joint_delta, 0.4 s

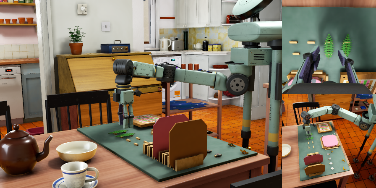R joints 25 97 -82 77 -85 99 -151, 810 138 827, 0 0 -100, 39 -92 0, 54. Torso joints 544. Base. Camera 946 1600 1199, -14 -98 -16, -99 15 -2

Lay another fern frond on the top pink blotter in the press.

R506479484515485479505500 B500500500
